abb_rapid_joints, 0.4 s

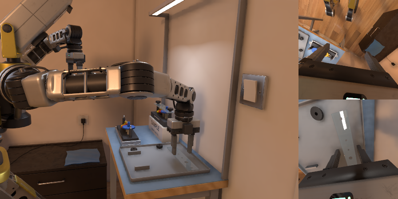R joints 103 48 -117 74 -77 75 -48, 524 -344 835, 0 0 -100, 94 -34 0, 52. L joints 129 44 -90 121 -52 98 -100, 292 137 1063, 0 0 -100, 0 100 0, 110. Torso joints 322. Base. Camera -40 -886 1168, 59 79 -18, 80 -59 3
T_ROB_R: MoveAbsJ [102.7,48.3,-117.4,74.5,-76.8,75.2,-47.7], vmax, fine, tool0;
T_ROB_R: g_MoveTo 51.9;
T_ROB_L: MoveAbsJ [129.3,43.7,-90.2,121.0,-51.5,97.8,-99.9], vmax, fine, tool0;
T_ROB_L: g_MoveTo 110.0;
Set_torso [321.8];
Set_base [0.0,0.0,0.0];

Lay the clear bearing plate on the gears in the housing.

T_ROB_R: MoveAbsJ [100.5,48.0,-117.6,74.0,-77.4,73.2,-47.7], vmax, fine, tool0;
Set_base [-0.1,0.0,0.0];
